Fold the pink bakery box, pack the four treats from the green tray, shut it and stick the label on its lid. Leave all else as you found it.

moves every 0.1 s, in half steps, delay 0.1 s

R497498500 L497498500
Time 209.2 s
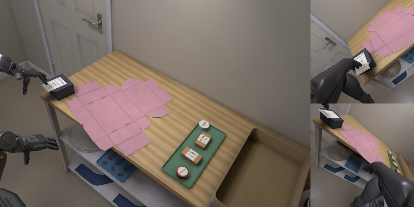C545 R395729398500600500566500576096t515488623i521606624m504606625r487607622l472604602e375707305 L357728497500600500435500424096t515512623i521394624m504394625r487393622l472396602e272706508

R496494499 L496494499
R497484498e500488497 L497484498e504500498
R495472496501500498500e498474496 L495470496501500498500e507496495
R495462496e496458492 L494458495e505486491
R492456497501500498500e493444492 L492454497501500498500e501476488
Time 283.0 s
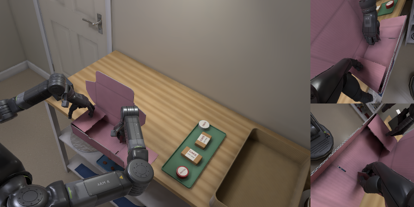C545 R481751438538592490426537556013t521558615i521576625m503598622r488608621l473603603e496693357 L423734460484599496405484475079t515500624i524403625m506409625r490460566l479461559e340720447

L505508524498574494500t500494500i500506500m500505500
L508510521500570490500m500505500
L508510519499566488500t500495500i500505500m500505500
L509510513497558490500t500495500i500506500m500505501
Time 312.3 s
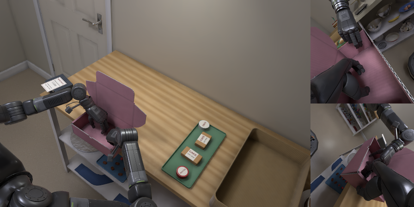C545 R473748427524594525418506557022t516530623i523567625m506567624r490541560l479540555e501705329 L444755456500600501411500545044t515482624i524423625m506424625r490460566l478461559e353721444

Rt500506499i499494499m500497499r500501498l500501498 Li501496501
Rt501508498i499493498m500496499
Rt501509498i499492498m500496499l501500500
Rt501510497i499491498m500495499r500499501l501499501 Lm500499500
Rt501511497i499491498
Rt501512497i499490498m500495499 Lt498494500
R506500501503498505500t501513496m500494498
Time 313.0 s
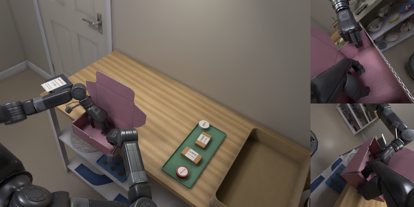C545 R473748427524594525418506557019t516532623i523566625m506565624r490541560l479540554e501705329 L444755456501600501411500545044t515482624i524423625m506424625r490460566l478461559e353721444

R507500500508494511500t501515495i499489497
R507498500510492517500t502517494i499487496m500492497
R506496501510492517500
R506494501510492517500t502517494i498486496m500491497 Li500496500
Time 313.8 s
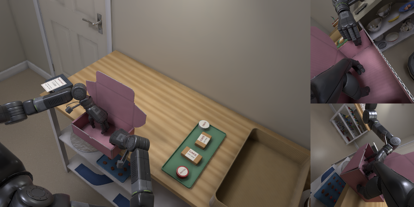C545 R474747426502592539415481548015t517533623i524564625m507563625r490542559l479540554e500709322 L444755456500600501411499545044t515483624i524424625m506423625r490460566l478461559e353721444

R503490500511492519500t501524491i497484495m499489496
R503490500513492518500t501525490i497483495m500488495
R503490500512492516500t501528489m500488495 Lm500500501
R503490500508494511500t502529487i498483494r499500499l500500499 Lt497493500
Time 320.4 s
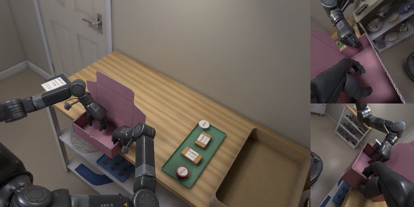C545 R474747427493599508417490555004t515537623i522556624m506556623r490543555l478542551e501703336 L442743456497600501410497544045t521486625i524427625m506423625r490460566l478461559e353716448

R496496491m499490495 L412414525485470503500
R492498489497504502500i498487494 L381436535477460502500t498499500i500498500
R485498486498506501500 L365450541474454501500
R489500488 L360458545471452501500
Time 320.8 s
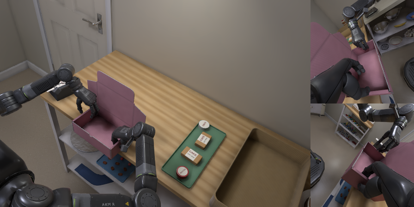C545 R473746425493600506418491557004t515537623i522556624m505556623r490543555l478542551e501703334 L425728461496599490403498525044t515483624i524424625m506423625r490460566l478461559e336714451

R495500493t504529487i499484494m500487494 L366460543473454500500
L409474528481468501500
L461488511
hold
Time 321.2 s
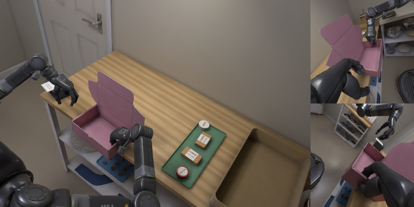C545 R472746424493600506419491558003t516537623i524556625m507556623r490543556l478542551e501703333 L403721467501597474400500498044t515482625i524424625m506423625r490460566l478461559e319712450

hold
hold
hold
R498498497
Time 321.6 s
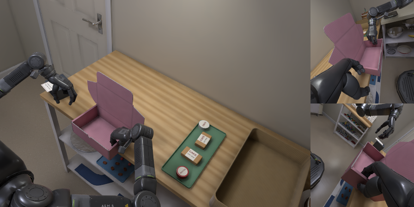C545 R472747424493600505419491558003t516537623i525556625m507556623r490543556l478542551e501703333 L403721468500597474400500499044t515482625i524424625m506423625r490460566l478461559e320712450

R498498494 L498498497
L494498495
R499498496
hold
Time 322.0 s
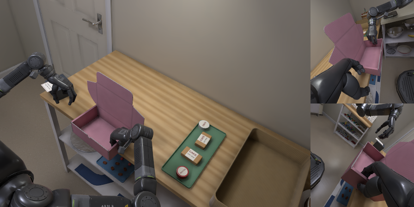C545 R472746424493600505419491558003t516537623i525556625m507556623r490543556l478542551e501703333 L402721467500597474400500499044t515482625i524424625m506423625r490460566l478461559e319712449

hold
hold
B504500500
B514500500
B527500500
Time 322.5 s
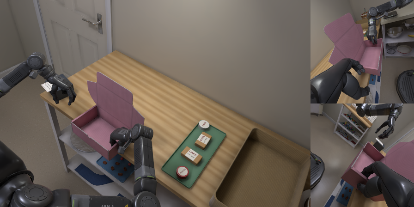C545 R472746424493600506419491558003t516537623i525556625m507556623r490543556l478542551e503703335 L402721467500597474400500499044t515482625i524424625m506423625r490460566l478461559e320712451

B539500500
B548500500
B554500500
Rt504530485i496485493 B557500499
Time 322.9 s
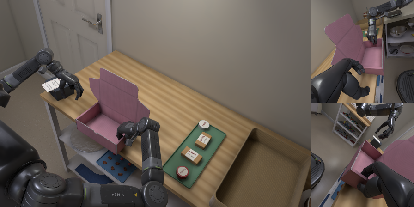C545 R482746438493600506419491558003t515537623i524555625m507556624r490543556l478542551e513703350 L413721482500597474400500499044t515482625i524424625m506423625r490460566l478461559e331712466

B557500499
B552500500
B546500500
R498500494 B537500500
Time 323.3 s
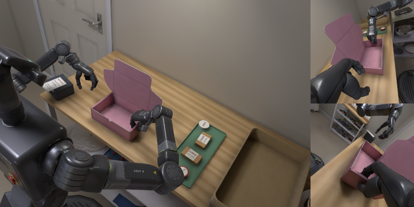C545 R496746457493600506419491558003t516537623i524555625m507556624r490543555l478542551e527703368 L427721501500597474400500499044t515482625i524424625m506423625r490460566l478461559e344712485

B525500500
B513500500
hold
Rt505530485
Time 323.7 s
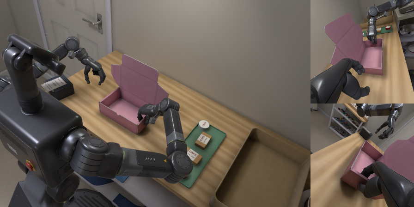C545 R502746465493600506419491558003t515537623i524555625m507556624r490543556l478542551e531702373 L432721508500597474400500499044t515482625i524424625m506423625r490460566l478461559e348712490

hold
hold
hold
hold
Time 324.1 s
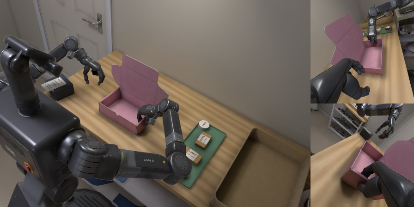C545 R501746464493600506419491558003t516537623i524555625m507556624r490543556l478542551e530703373 L432721508500597474400500499044t515482625i524424625m506423625r490460566l478461559e349712490

hold
hold
R499498498500500500500t505527488i496485493m498488494
Rt502513495i498493497m499495497
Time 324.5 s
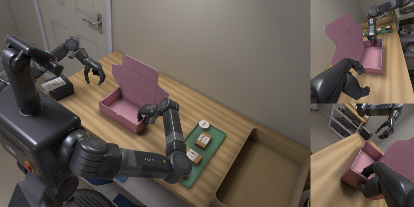C545 R501746464493600506419491558003t516537623i524555625m507556624r490543556l478542551e531703373 L432721508500597474400500499044t515482625i524424625m506423625r490460566l478461559e348712490

Rt500499500i501500500m501500500
Ri501501500m501501500
Rt500499500i500502500m501502500
Rt500499500i500502500m500502500
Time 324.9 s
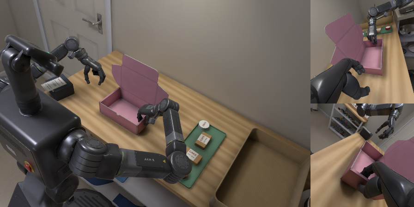C545 R501747464493600506419491558008t516534624i525557625m507557624r490543556l478542551e531703373 L432721508500597474400500499044t515482625i524424625m506423625r490460566l478461559e348712490

Rt500497500i500504500m500504500
Rt500490500i500510500m500510501r500500503l500498504
Rt500485500i499515500m500515501r500499504l500499503
Rt499483500i499518500m500518501r500498507l501498506
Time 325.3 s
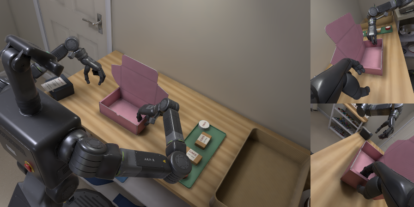C545 R501746464493600506419491558021t516529624i525564625m507565625r490543557l478541553e531703373 L432721508500597474400500499044t515482625i524424625m506423625r490460566l478461559e348712490

Rt499482500i499519500m499519500r500499504l500500503
Rt500482500i500518500m499518500r500501504l500500503
Rr500500503l500500502
Rt500493500m500506500r500500503
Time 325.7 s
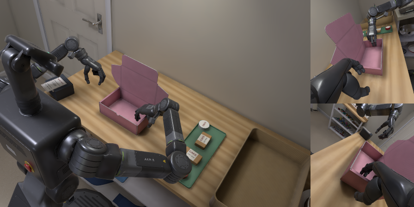C545 R501746464493600506419491558065t515507624i524587625m506588625r490542563l478540557e531703373 L432721508500597474400500499044t515482625i524424625m506423625r490460566l478461559e348712490

Rr500499504
Rr499499504l501500501
Rr499499504
Rr500499504
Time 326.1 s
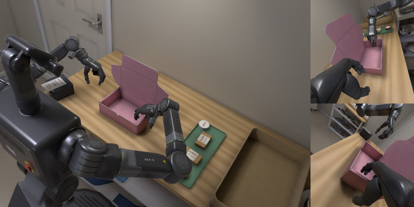C545 R501746464493600506419491558073t515502624i524590625m506591625r490540566l479540559e531703373 L432721508500597474400500499044t515482625i524424625m506423625r490460566l478461559e349712490

R499500498l500499501
R500480500496498498500
R500452503494496495500
R511420492495496489500
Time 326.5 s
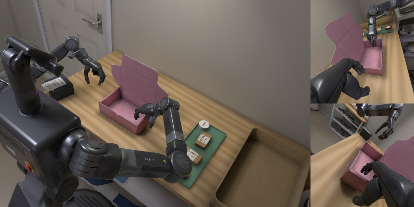C545 R501742465495600504418493558073t515502624i524590625m506591625r490539569l479539560e531701375 L432721508500597474400500499044t515482625i524424625m506423625r490460566l478461559e349712490

R530402466496496488500r500500499
R557416428502498486500r500500498
R575452395509500489500
R584486377514500488500e517468358
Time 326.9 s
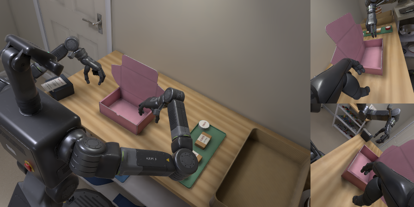C545 R511727453504600506417500556073t515503624i524590625m506591625r490539567l479539560e536692364 L432721508500597474400500499044t515482625i524424625m506423625r490460566l478461559e348712490

R586506373515500490500r500501499e504466350
R584516374515500490500e491460352
R583522375513500491500
R582524373513500491500
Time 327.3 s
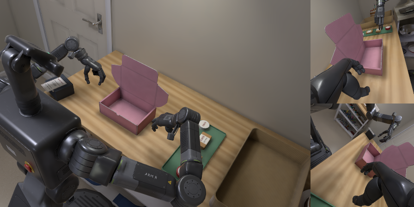C545 R528730429511598516418500557073t515503624i524590625m506591625r490540567l479539560e534685335 L432721508500597474400500499044t515482625i524424625m506423625r490460566l478461559e349712490

R582526373511500492500
R579530380511500492500
R573538389511500492500
R554552420510500493500
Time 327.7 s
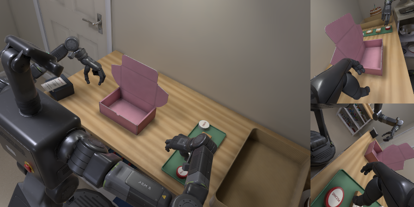C545 R544736405516596524418500557073t515503624i524590625m506591625r490540567l479539560e527672315 L432721508500597474400500499044t515482625i524424625m506423625r490460566l478461559e348712490

R525566460
R506556488
R500528500
hold
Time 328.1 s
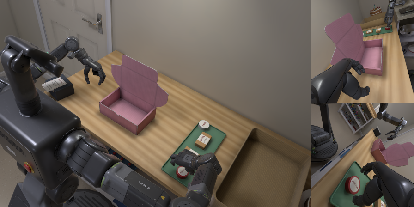C545 R547746400517595526418499557073t515502624i524590625m506591625r490540567l479539560e527671314 L432721508500597474400500499044t515482625i524424625m506423625r490460566l478461559e348712490

hold
hold
hold
hold
R498498504
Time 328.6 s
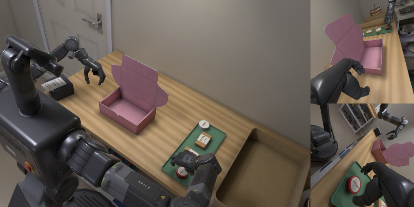C545 R547746400517595526418500557073t515503624i524590625m506591625r490540567l479539560e527671314 L432721508500597474400500499044t515482625i524424625m506423625r490460566l478461559e349712490

hold
hold
hold
R500514493t500505500i500494500m500496500
R504530488t500511500i500489500m500490500
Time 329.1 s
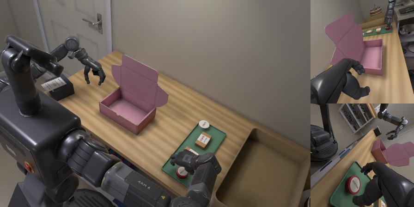C545 R547746400517595526418500557073t515503624i524590625m506591625r490540567l479539560e527672314 L432721508500597474400500499044t515482625i524424625m506423625r490460566l478461559e349712490

R502536489t500513500i500487500m500488500
R502530496t500512500i500487500m500488500
R497518500t500511500i500489500m500488500
Rt501502500i499500500m500499500r500500499
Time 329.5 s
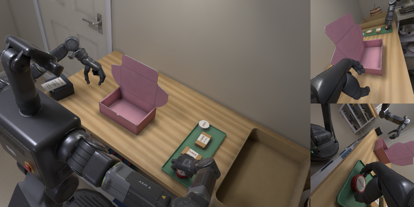C545 R548752398517595526418499557052t514512624i525578625m506580625r490540567l479539560e527673315 L432721508500597474400500499044t515482625i524424625m506423625r490460566l478461559e348712490

Rt502507500i499499500m500499499r500500498l500500498
Rt502513499i499498500m500497499r500500497l501500497
Ri499496500r500500497
R500494500t502513499i499494499m500493499r500500497l501501497
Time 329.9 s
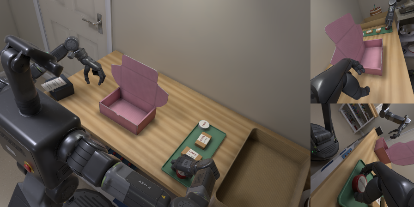C545 R548753398518595526418500557052t515513624i524579626m506581625r490540564l479539557e527673315 L432721508500597474400500499044t515482625i524424625m506423625r490460566l478461559e348712490

R498462501i499493499r500500497
R494426509r500500497l501501498
R477410533496500501500t500512499r500500497l500500498
R455418564493500505500
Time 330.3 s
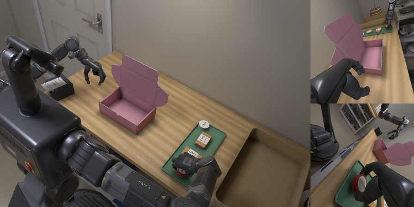C545 R547744399518595526418500557051t516513625i524579625m506580625r490540561l479540555e526670314 L432721508500597474400500499044t515482625i524424625m506423625r490460566l478461559e349712490

R435438595490500507500r500501497l500500498
R426454614489500508500e533564574
R420464623487500509500
R418466622487500509500m500494499r499501498l500501499
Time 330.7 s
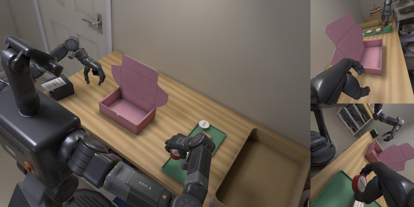C545 R535733417513597519417500556051t515513625i524578625m506580625r490541558l479540553e532681327 L432721508500597474400500499044t515482625i524424625m506423625r490460566l478461559e349712490

R416468621487502509500
R419470617490502507500
R417476615r500502499l500501499
R414484610502500499500e500520618
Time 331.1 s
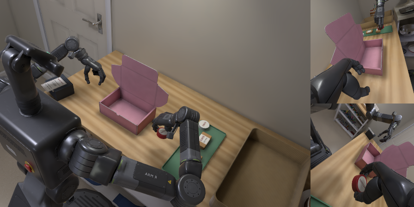C545 R519728441508599511418500557051t515513625i524578625m506580625r490542556l478541552e536691352 L432721508500597474400500499044t515482625i524424625m506423625r490460566l478461559e349712490

R414492607507500495500e493514608
R412496604511500495500
R412500604513500494500
R414502603514500492500 L499498498
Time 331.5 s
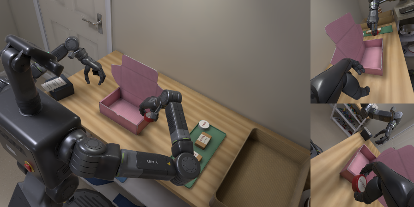C545 R503726463510598515418500557051t515513625i524578625m506580625r490543556l478542551e534694373 L432721508500597474400500499044t515482625i524424625m506423625r490460566l478461559e348712490

R414502603513500491500t499513499
R417506601513500491500
R431524593513500494500
R453550575511500495500
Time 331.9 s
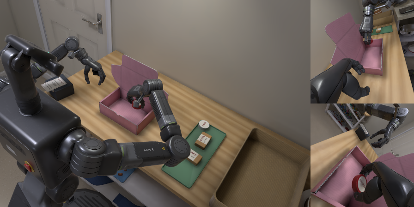C545 R487728484516596522418501557051t514513625i524578625m506580625r490543556l478542551e526697393 L432721508500597474400500499044t515482625i524424625m506423625r490460566l478461559e348712490

R480576551
R502586530e478532513
R513584515
R510572507
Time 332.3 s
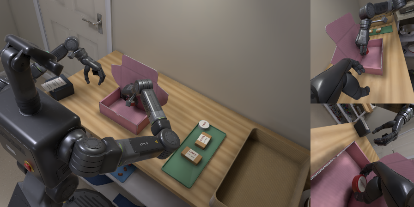C545 R483742494518595525418500557051t514513625i524578625m506580625r490543556l478542551e521703398 L432721508500597474400500499044t515482625i524424625m506423625r490460566l478461559e349712490

R504556502
R502542499
R502522496
R500508497
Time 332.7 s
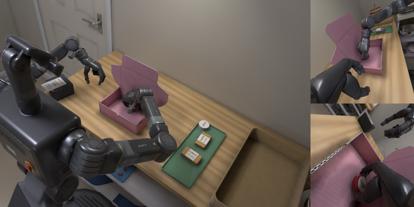C545 R484753495518595525418500557051t514513625i524578625m506580625r490543556l478542551e519707397 L432721508500597474400500499044t515482625i524424625m506423625r490460566l478461559e348712490

Rt501512499i500495500
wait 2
Rt501506499i500497499m500497499
Rt499500500i499500500m500499500
Rt500499500i500501500m500501500
Rt500499500i500502500m500502500
Rt500498500i500502500m500503500
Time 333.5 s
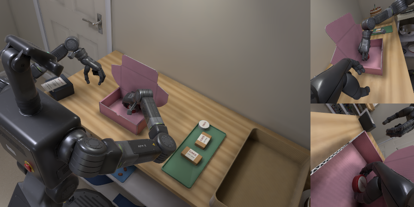C545 R484753495518595526418500557056t514511625i524580626m506583625r490543556l478542551e518707397 L432721508500597474400500499044t515482625i524424625m506423625r490460566l478461559e349712490

Rt500497500i500503500m500503500
Rt501492500i500509500m500508500r500498504l500499503
R500498497t501491500i500512500m500509500r500499503
Rr500498507l501498506
Rr500500504l500499503
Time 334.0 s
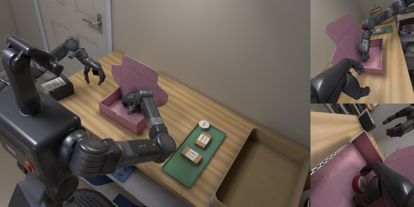C545 R484753495518595526418500557074t514502625i524592626m506592625r490542560l478540554e518707397 L432721508500597474400500499044t515482625i524424625m506423625r490460566l478461559e349712490

Rr500500504l500500503
Rr500500502l500500502
Rr500500502
hold
R500478497r500500502l501500501
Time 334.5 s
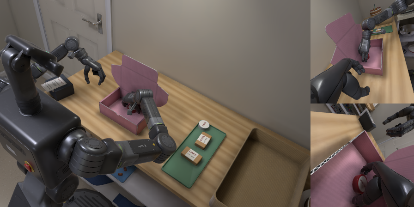C545 R484753495518595526418500557077t515501625i524593626m506592625r490541564l478540558e518707397 L432721508500597474400500499044t515482625i524424625m506423625r490460566l478461559e348712490

R498446494r500499501
R497406485r500499501
R493382473498502501500l500499501
R514386451497514502500
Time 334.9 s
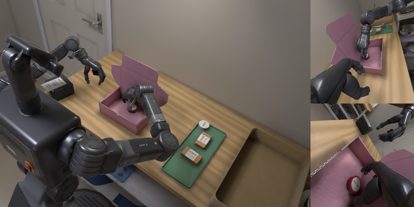C545 R483738493518595526418500557077t515501625i524593626m506592625r490540566l479540559e522701397 L432721508500597474400500499044t515482625i524424625m506423625r490460566l478461559e348712490

R551416427493528507500
R587452409491542511500e555474405
R608478404490548514500e550480388
R616492401490552514500
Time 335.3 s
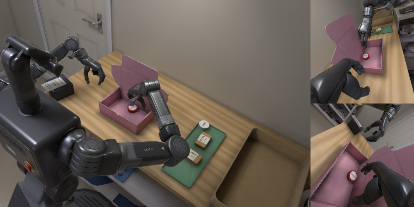C545 R497727477517597517434498575077t515501625i524593626m506592625r490540566l478539560e532696381 L432721508500597474400500499044t515482625i524424625m506423625r490460566l478461559e349712490

R616496401490552514500
R618496411489554513500
R627500430491558511500
R636508460493564507500
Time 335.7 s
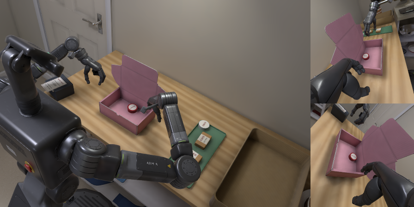C545 R521726459512599505467499594077t515501625i524593626m506592625r490540566l478539560e536692359 L432721508500597474400500499044t515482625i524424625m506423625r490460566l478461559e349712490

R641514495498568501500
R642518524500570497500
R644520537502572496500
R642522541502570496500e496502557
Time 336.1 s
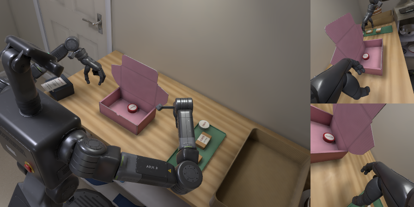C545 R549730461512599499513499599077t515501625i524593626m506592625r490540566l478539560e536693360 L432721508500597474400500499044t515482625i524424625m506423625r490460566l478461559e349712490

R644522540503572493500
R635524539503566493500
R618534539501558494500
R591546538502542496500
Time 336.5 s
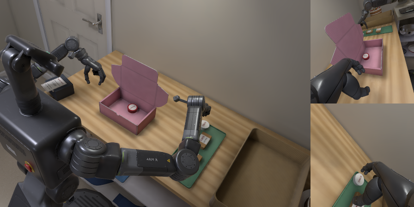C545 R576736467512599494555498584077t515501625i524593626m506592625r490540566l478539560e534693374 L432721508500597474400500499044t515482625i524424625m506423625r490460566l478461559e349712490

R555558537502522496500
R526552526
R506530515
hold
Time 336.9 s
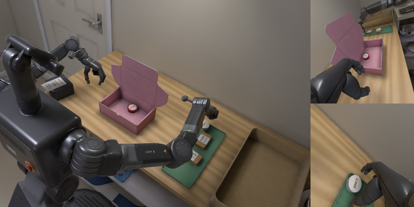C545 R584745473512599494563497578077t515501625i524593626m506592625r490540566l479539560e530696385 L432721508500597474400500499044t515482625i524424625m506423625r490460566l478461559e348712490

hold
hold
R497514502t500502500i500498500m500497500
R496532505t500507500i500493500m500492500
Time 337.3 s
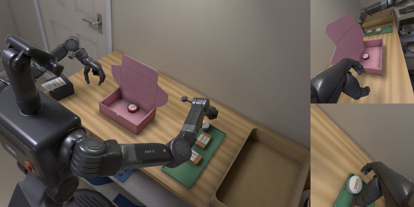C545 R583746473513599494562496578076t515501625i524593626m506592625r490540566l478539560e530696385 L432721508500597474400500499044t515482625i524424625m506423625r490460566l478461559e348712490

R495540503t500511500i500489500m500488500
R497530502t500511500i500489500m500488500
R499516498t500510500i500489500m500488500
Rt500510500i500488500m500489500
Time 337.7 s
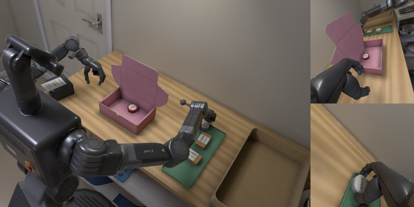C545 R583752474513599494562496578054t515511625i524580626m506580626r490540566l478539560e528698387 L432721508500597474400500499044t515482625i524424625m506423625r490460566l478461559e348712490

Rt501501500i500500499m500499500
Rt501506499i499501499m500498498r500500499l500501499
Rt501511499i499499499m500496498r500500497l501500497
R499494498i499497500l501501497
